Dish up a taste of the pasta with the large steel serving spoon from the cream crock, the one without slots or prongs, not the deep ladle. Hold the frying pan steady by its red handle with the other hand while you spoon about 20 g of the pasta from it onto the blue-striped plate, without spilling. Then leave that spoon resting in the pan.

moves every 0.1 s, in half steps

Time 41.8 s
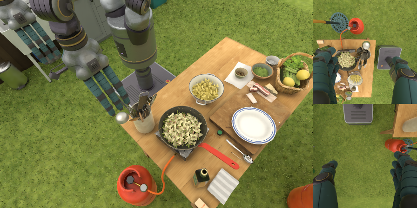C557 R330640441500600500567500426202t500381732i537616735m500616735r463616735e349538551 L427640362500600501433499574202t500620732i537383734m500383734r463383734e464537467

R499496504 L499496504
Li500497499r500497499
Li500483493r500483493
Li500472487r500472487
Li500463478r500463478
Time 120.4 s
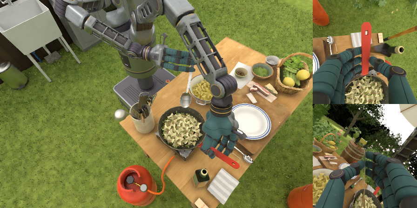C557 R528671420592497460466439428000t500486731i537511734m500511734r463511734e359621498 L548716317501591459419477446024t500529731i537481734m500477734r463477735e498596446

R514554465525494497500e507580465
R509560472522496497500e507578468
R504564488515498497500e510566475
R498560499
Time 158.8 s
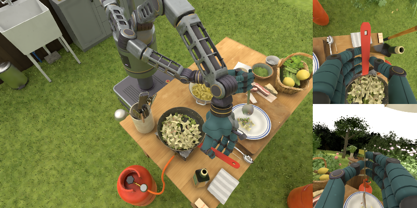C557 R598687399587471459453480414000t500486731i537511734m500511734r463511734e432677491 L548716316501591459419477446024t500529731i537481734m500478734r463478735e498596446

hold
hold
hold
hold
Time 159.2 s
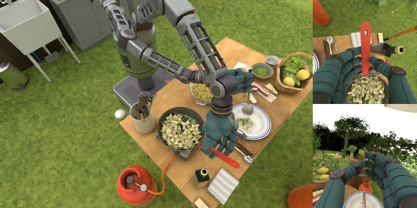C557 R598687399587471459453480414000t500486731i537511734m500511734r463511734e432677491 L548716316501591459419477446024t500529731i537481734m500478734r463478735e498596446

hold
hold
hold
hold
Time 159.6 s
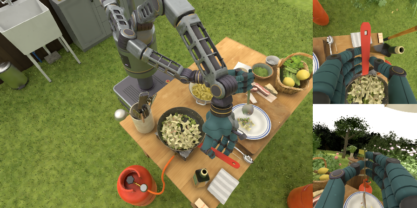C557 R598687399587471459453480414000t500486731i537511734m500511734r463511734e432677491 L548716316501591459419477446024t500529731i537481734m500478734r463478735e498596446

hold
Rm500486494r500488495
hold
hold
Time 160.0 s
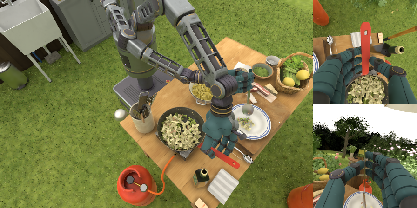C557 R598687399587471459453480414000t500486731i537511734m500511734r463511734e432677491 L548716316501591459419477446024t500529731i537481734m500478734r463478735e498596446

hold
hold
hold
hold
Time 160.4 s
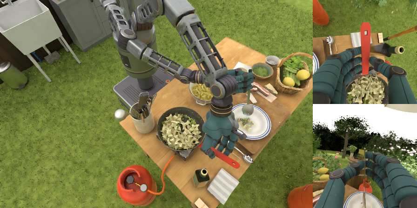C557 R598687399587471459453480414000t500486731i537511734m500511734r463511734e432677491 L548716316501591459419477446024t500529731i537481734m500478734r463478735e498596446

hold
hold
hold
hold
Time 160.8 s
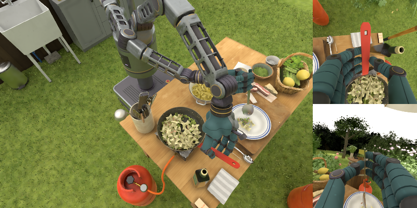C557 R598687399587471459453480414000t500486731i537511734m500511734r463511734e432677491 L548716316501591459419477446024t500529731i537481734m500478734r463478735e498596446

R495488516492500504500
R488480529484500511500
R479468540478498516500
R479462547473496522500
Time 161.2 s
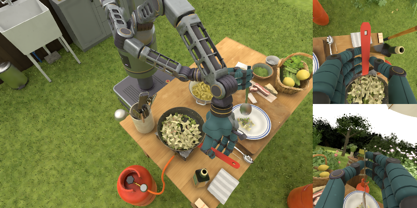C557 R596685403588473462454470416000t500486731i537511734m500511734r463511734e426672489 L548716316501591460419477446024t500529731i537481734m500478734r463478735e498596446

R478460551469494524500
R477460553469492524500
R472466549469492524500
R464472543470494522500
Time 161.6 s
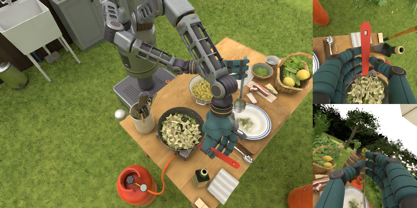C557 R592679412593480468462449423000t500486731i537511734m500511734r463511734e415657486 L548716316501591459419477446024t500529731i537481734m500478734r463478735e498596446

R450490532472494524500
R436504521474496523500e444448500
R418520508476496524500e439454501
R406532501479496524500e436456504
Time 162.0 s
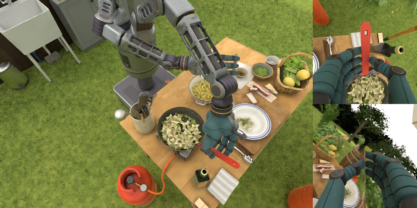C557 R579680417596491472475428435000t500486731i537511734m500511734r463511734e402645486 L548716316501591459419477446024t500529731i537481734m500478734r463478735e498596446

R400540496479496524500e437458507
R400542496478496526500e443458509
R401540494478496526500
R401540494480498525500
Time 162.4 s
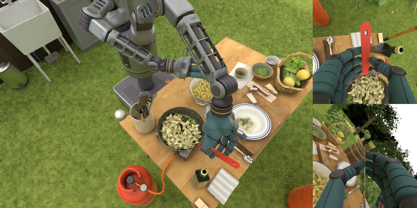C557 R558689416596504474489416447000t500486731i537511734m500511734r463511734e387636488 L548716316501591460419477446024t500529731i537481734m500478734r463478735e498596446

R401542494480498525500
R402542495479498527500
R405544495479498527500
R411544494480498525500
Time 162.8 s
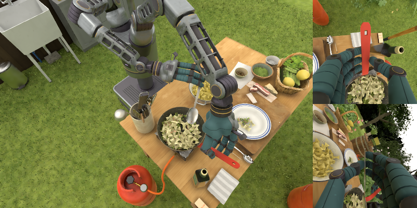C557 R538699414595517472504409459000t500486731i537511734m500511734r463511734e376627492 L548716316501591459419477446024t500529731i537481734m500478734r463478735e498597446

R428550495484498521500
R449556494486498515500
R472566494487500510500e497538485
R489568491490500507500e503552480
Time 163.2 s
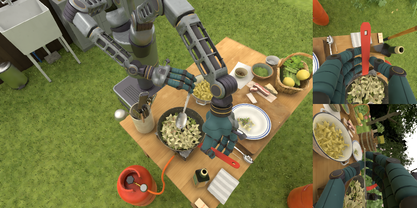C557 R526712412593524471514406469000t500486731i537511734m500511734r463511734e371628492 L548716316501591459419477446024t500529731i537481734m500478734r463478735e498596446

R496560495492500504500
R497552498494500505500
R497542500495502504500
R497532500495502504500
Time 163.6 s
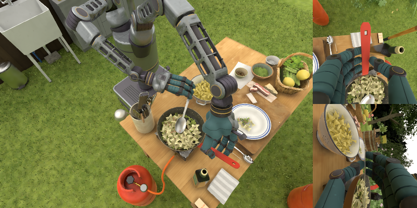C557 R526723410592524470516405473000t500486731i537511734m500511734r463511734e372636489 L548716316501591459419477446024t500529731i537481734m500478734r463478735e498596446

R499526502
R499516502496500502500
R500508503
R499502504499502502500
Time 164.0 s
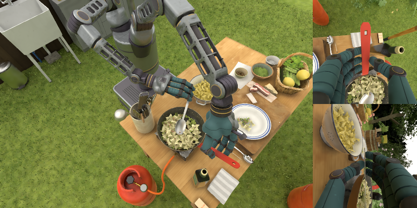C557 R525728410592524470517405475000t500486731i537511734m500511734r463511734e372640488 L548716316501591459419477446024t500529731i537481734m500478734r463478735e498596446

hold
hold
Ri500485493r500486494
hold
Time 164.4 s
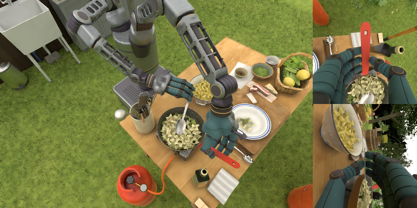C557 R525728410592525469517405475000t500486731i537510734m500511734r463512734e372640488 L548716317501591459419477446024t500529731i537481734m500478734r463478735e498596446

hold
hold
hold
hold
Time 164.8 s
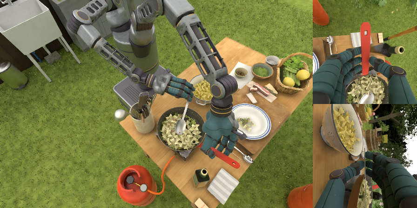C557 R525728410592525469518405475000t500486731i537510734m500511734r463511734e372640488 L548716316501591459419477446024t500529731i537481734m500478734r463478735e498596446

hold
hold
hold
hold
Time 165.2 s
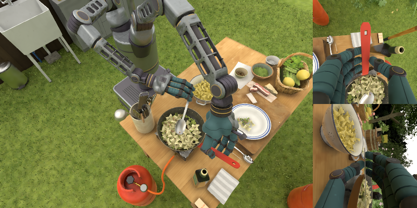C557 R525728410592525469518405475000t500486731i537510734m500511734r463511734e372640488 L548716316501591459419477446024t500529731i537481734m500478734r463478735e498596446

hold
hold
hold
hold
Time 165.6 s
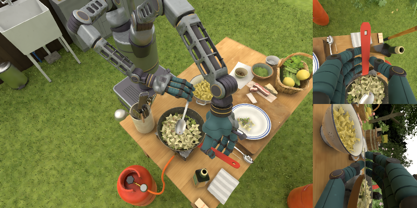C557 R525728410592525469518405475000t500486731i537510734m500511734r463511734e372640488 L548716316501591459419477446024t500529731i537481734m500478734r463478735e498596446

hold
hold
R499494502t500519491i500488495m500489495r500489495 Lt500479492i500512495m500513495r500512495
R496492502499498502500t500507497i500496498m500496498r500496498 L499490504t500492497i500505498m500505498r500505498
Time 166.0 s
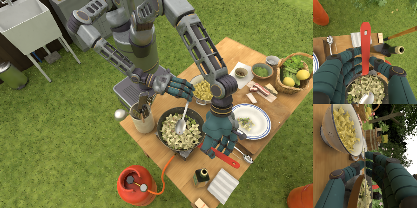C557 R525728410592525469518405475000t500486731i537510734m500511734r463512734e372640488 L548716316501591459419477446024t500529731i537481734m500478734r463478735e498596446

R486488505t500499500i500501500m500501500r500501500 L497478510t500501500i500499500m500499500r500499500
R477488510t500499500i500501500m500501500r500501500 L499464517t500501500i500499500m500499500r500499500
R463484515t500498500i500501500m500501500r500502500 L498444526t500501500i500498500m500499500r500498500
R459476517t500498500i500502500m500502500r500502500 L500428530i500501500r500500499
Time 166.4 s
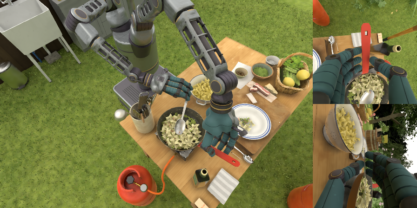C557 R521727411592526469518405476001t500483732i537512734m500513734r463513735e368637490 L548711319502591459419477446027t500531732i537478735m500476735r463476735e497592449

R462460516t500495500i500506500m500505500r500506500 L497418533t500503500i500497499m500496500r500495500
R470444512t500497500i500503500m500503500r500503500 L500414533t500509500i500487500m500490500r500489500
R483426509t500491500i500508500m500508500r500507500 L502410534t500514500i500481500m500485500r500484500
R490414507t500485500i500512500m500512500r500511500 L503406532t500518500i500480500m500482500r500482500
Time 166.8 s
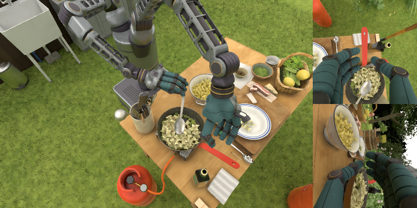C557 R514719413592525469518405476009t500479732i537516734m500517734r463517735e363628494 L547696324502591458419477446039t500536732i537471735m500470734r463469735e495583457

R496404505t500479499i500516500m500516500r500516500 L499416527t500519500i500481500m500482500r500482500
R499404504t500481500i500518501m500518501r500518500e506438528 L500436520t500519500i500482500m500482500r500482500
R502418504t500484500i500518500m500518500r500518500 L500468513t500519500i500482500m500482500r500482500
R503438502t500485500i500518500m500518500r500518500 Lt500512500i500487500
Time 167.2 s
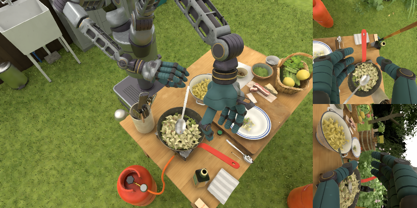C557 R513699414592526469519405475054t500456732i537538735m500538735r463539735e362614500 L547681329502591458419477446089t500561732i537444735m500444735r463444735e494579463

R503464502t500488500i500515500m500514500r500514500 Lt500505500
Ri500509500m500509500
Lt500499500
L499492504
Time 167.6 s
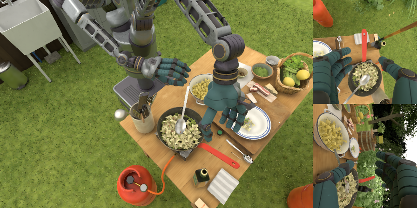C557 R514695414592526470519405476079t500445732i537552734m500552735r463552735e363611502 L548681329502591459419477446100t500566732i537438735m500438735r463437735e494579462

hold
hold
hold
hold
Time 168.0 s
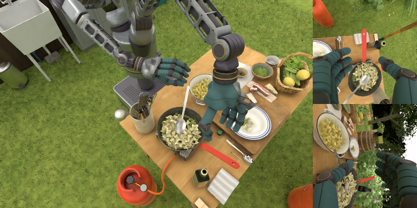C557 R514695414592526470518405476079t500445732i537553734m500553735r463552735e363611502 L547681329502591459419477446100t500566732i537438735m500438735r463437735e494579462

hold
hold
hold
hold
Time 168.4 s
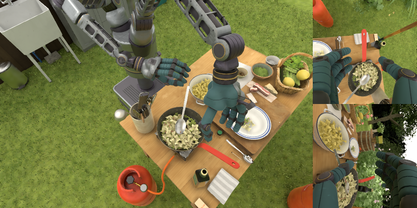C557 R514695414592526470518405476079t500445732i537553734m500553735r463552735e363611502 L547681329502591459419477446100t500566732i537438735m500438735r463437735e494579462

hold
hold
hold
hold
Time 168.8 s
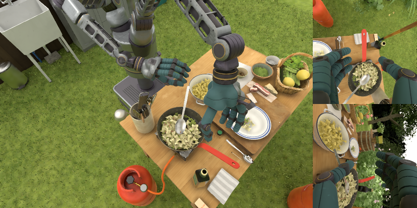C557 R514695414592526470518405476079t500445732i537553734m500553735r463552735e363611502 L547681329502591459419477446100t500566732i537438735m500438735r463437735e494579462

hold
hold
hold
hold
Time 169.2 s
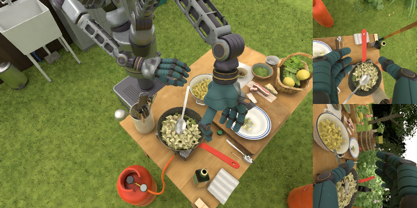C557 R514695414592526470518405476079t500445732i537553734m500553735r463552735e363611502 L547681329502591459419477446100t500566732i537438735m500438735r463437735e494579462

hold
hold
hold
hold
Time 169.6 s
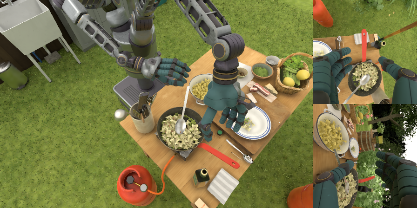C557 R514695414592526470518405476079t500445732i537553734m500553735r463552735e363611502 L547681329502591459419477446100t500566732i537438735m500438735r463437735e494579462

hold
hold
hold
hold
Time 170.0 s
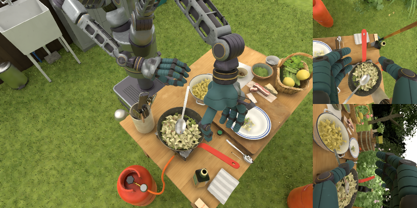C557 R514695414592526470518405476079t500445732i537553734m500553735r463552735e363611502 L547681329502591459419477446100t500566732i537438735m500438735r463437735e494579462

hold
hold
hold
hold
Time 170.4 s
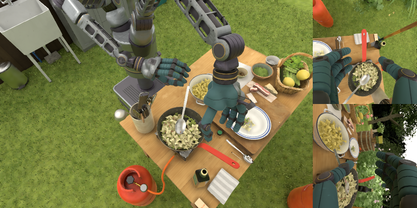C557 R514695414592526470518405476079t500445732i537553734m500553735r463552735e363611502 L547681329502591459419477446100t500566732i537438735m500438735r463437735e494579462

hold
hold
hold
hold
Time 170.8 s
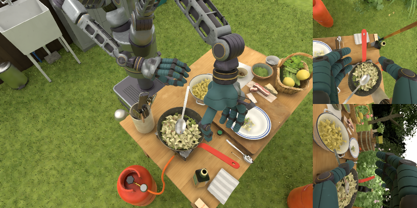C557 R514695414592526470518405476079t500445732i537553734m500553735r463552735e363611502 L547681329502591459419477446100t500566732i537438735m500438735r463437735e494579462

hold
hold
hold
hold
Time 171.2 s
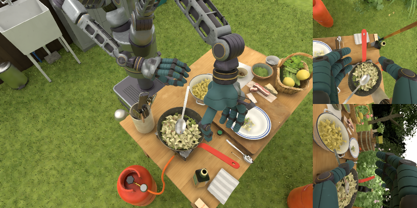C557 R514695414592526470518405476079t500445732i537553734m500553735r463552735e363611502 L547681329502591459419477446100t500566732i537438735m500438735r463437735e494579462

hold
hold
hold
hold
